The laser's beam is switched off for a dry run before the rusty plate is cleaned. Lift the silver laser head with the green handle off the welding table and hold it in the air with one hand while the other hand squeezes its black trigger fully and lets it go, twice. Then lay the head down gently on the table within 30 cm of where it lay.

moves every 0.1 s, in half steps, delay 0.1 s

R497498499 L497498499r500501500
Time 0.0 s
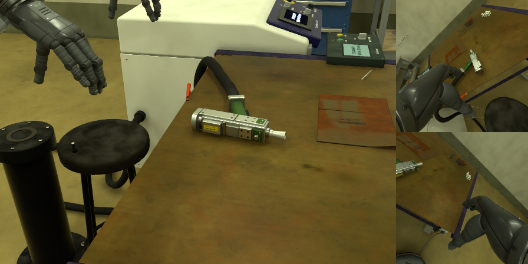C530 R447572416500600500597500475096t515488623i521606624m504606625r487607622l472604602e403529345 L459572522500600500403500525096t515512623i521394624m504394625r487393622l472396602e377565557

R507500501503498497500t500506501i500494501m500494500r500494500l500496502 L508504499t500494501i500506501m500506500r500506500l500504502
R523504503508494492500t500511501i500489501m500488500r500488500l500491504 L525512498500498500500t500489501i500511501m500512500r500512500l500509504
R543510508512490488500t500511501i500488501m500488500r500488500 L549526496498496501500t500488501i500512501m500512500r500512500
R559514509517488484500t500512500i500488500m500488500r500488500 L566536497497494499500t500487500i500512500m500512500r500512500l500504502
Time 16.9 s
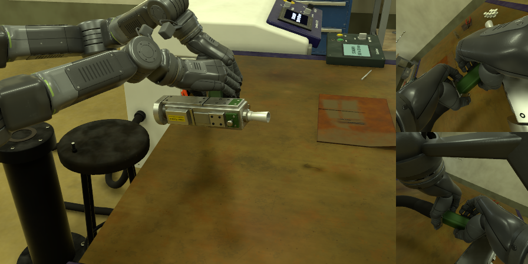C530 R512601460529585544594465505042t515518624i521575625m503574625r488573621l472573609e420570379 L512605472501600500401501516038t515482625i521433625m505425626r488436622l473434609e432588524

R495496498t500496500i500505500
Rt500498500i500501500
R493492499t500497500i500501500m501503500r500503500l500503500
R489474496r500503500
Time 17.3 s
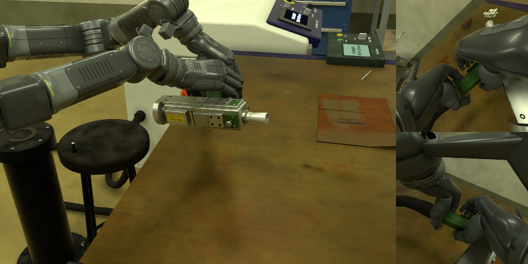C530 R512601460530585544593465505052t515513624i521581625m504580625r488580621l472582610e420569379 L512605472501600500401501516038t515482625i521433625m505425626r488436622l473434609e432588524

R485454491
R478438479
R469432463
R462436438
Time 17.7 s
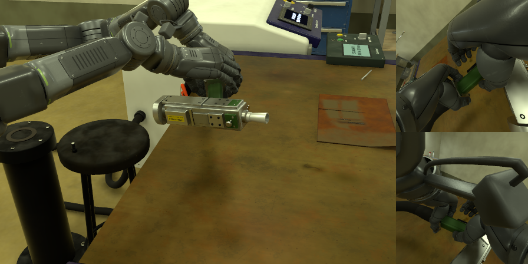C530 R509591456530585544593465505055t515511624i521582625m504582625r488582621l472584610e420563372 L512605472501600500401501516038t515482625i521433625m505425626r488436622l473434609e432588524

R458450420 L497486499
R458464409 L499488513
R461474410 L505488531
R466484423 L508488549
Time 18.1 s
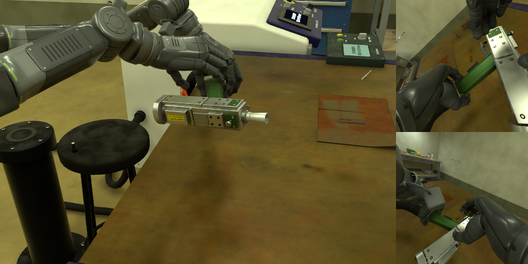C530 R502584442530585544593464505055t515511624i521582625m504582625r488582621l472584610e419559357 L512605473501600500401501517038t515482625i521433625m505425625r488436622l473434609e432588524

R472490440 L509488560
R482494464500500500500 L511490570498500501500
L514492577
L517494584499500503500
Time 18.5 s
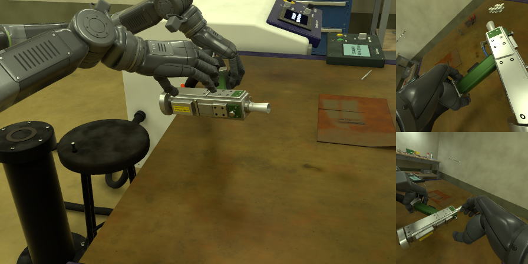C530 R498582432530585544593464505055t515511624i521582625m504582625r488582621l472584610e416557344 L515606486501600499401501516038t515482625i521433625m505425625r488436622l473434609e429587528

L519494588499500503500e487490515
L520496590497500503500e486490513
L521498589496498502500e492490508
L524506585496496502500
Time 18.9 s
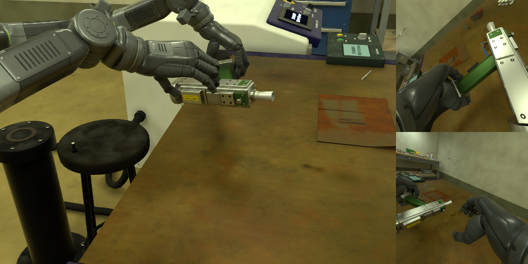C530 R498582432530585544593464505055t515511624i521582625m504582625r488582621l472584610e416557344 L519607504500600498401501515038t515482625i521433625m505425625r488436622l473434609e425586532

L526514580496496502500
L526530569493494503500
L524542555492492501500
L518550531492492501500
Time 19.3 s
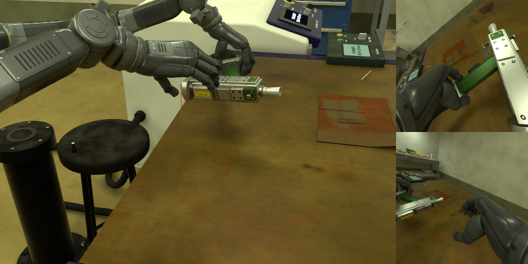C530 R498582432530585544593464505055t515511624i521582625m504582625r488582621l472584610e416557343 L525614519499600494401500510038t514482625i521433625m505425625r488436622l473434609e426586532

L512550512494494501500t500468490
L504546500
L499536498
L497526497498500501500
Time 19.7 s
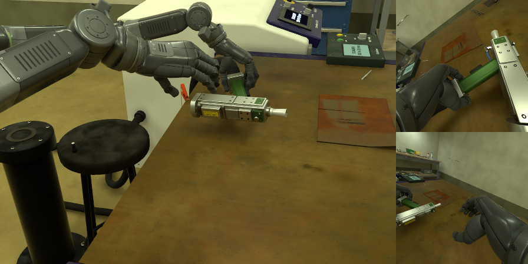C530 R499582432530585544593464505055t515511624i521582625m504582625r488582621l472584610e416557343 L528626522500600491400501506038t514482624i521432626m505425625r488436622l473434609e427590530

L495520498
L495516498
L495518498
L495518498
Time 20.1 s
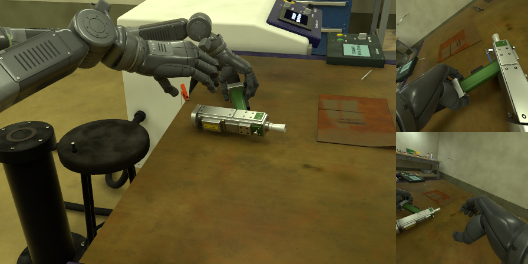C530 R498582432530585544593464505055t515511624i521582625m504582625r488582621l472584610e416557343 L528632522500600490400501506039t514483624i521432626m505425625r488436622l473434609e426593530

L495518498496502502500
L497518497
L497516499
L496516500t501469491i499520493
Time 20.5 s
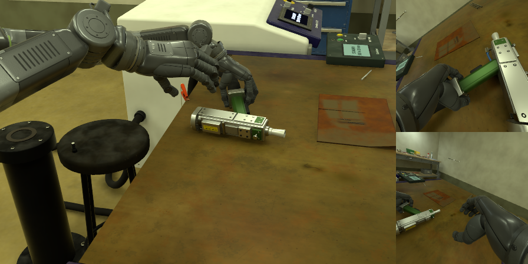C530 R498582432530585544593464505055t515511624i521582625m504582625r488582621l472584610e416557343 L528637522499599489400500506038t514481624i521431626m505425625r488436622l473434609e426595529

L495512498
L497510497
L497506497
L497502497i499521493l500502500
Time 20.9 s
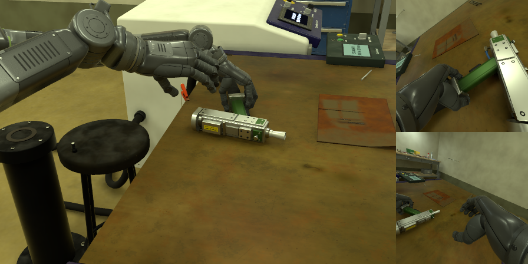C530 R498582432530585544593464505055t515511624i521582625m504582625r488582621l472584610e416557344 L528641522498599489400499506038t515481624i521431626m505425626r488436622l473433609e427596528

hold
L497496499
hold
hold
L497500499502500495500t501473493i499519494m500513496
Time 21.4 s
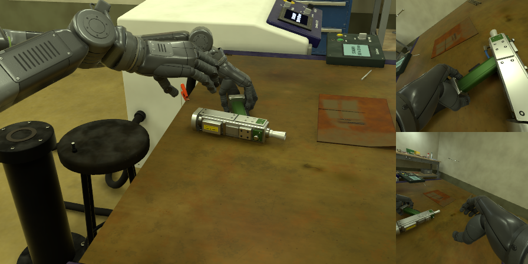C530 R498582432530585544593464505055t515511624i521582625m504582625r488582621l472584610e416558344 L528642522498599489400499506038t515481624i521431626m505425626r488436622l472434609e427596528

Lt500487498i500509498m500507498l500501500
Lt500501500i500499500m500499500l500499500
Lr500499500
L497498499t500501500i500498500m500498500r500498500l500498500
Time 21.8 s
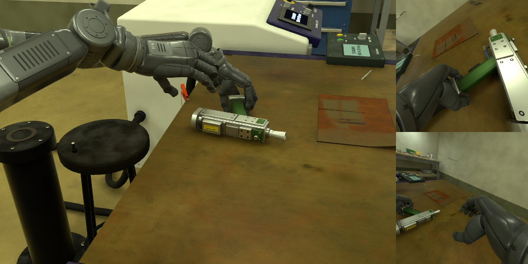C530 R498582432530585544593464505055t515511624i521582625m504582625r488582621l472584610e416558344 L528642522499599490400500506040t515483624i521431626m505425625r488436622l472434609e426597528

Lt500501500i500498500m500497500r500497500l500497500
Lt500502500i500496500m500495501r500495500l500495500
Lt500507500i500488499m500489500r500486500l501487500
Lm500487500l501486500
